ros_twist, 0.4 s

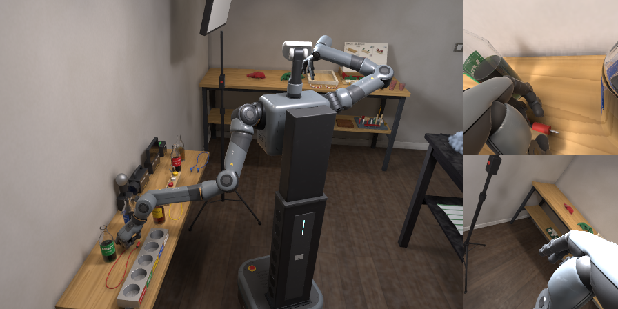R 506 -315 518, 0 0 -100, 100 0 0, 96, tips 17 -13 122, 29 106 123, 6 107 125, -18 107 121. L -47 772 13, 20 -9 -98, 34 -93 15, 13, tips 17 -26 107, 26 -67 109, 6 -44 74, -13 -41 67. Base. Camera -1252 681 1084, 84 -26 -49, -29 -96 1

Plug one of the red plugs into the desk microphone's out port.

right_twist: {linear: {x: 0.000, y: 0.000, z: 0.000}, angular: {x: 0.00, y: 0.00, z: 0.00}}
right_gripper: {position: 0.096}
right_thumb: {thumb_x: 0.000, thumb_y: 0.000, thumb_z: 0.000}
right_index: {index_x: 0.000, index_y: 0.000, index_z: 0.000}
right_middle: {middle_x: 0.000, middle_y: 0.000, middle_z: 0.000}
right_ring: {ring_x: 0.000, ring_y: 0.000, ring_z: 0.000}
left_twist: {linear: {x: -0.001, y: -0.001, z: -0.023}, angular: {x: 0.00, y: 0.00, z: 0.00}}
left_gripper: {position: 0.013}
left_thumb: {thumb_x: 0.000, thumb_y: 0.000, thumb_z: 0.000}
left_index: {index_x: 0.000, index_y: 0.000, index_z: 0.000}
left_middle: {middle_x: 0.000, middle_y: 0.000, middle_z: 0.000}
left_ring: {ring_x: 0.000, ring_y: 0.000, ring_z: 0.000}
cmd_vel: {linear: {x: 0.000, y: 0.000}, angular: {z: 0.000}}
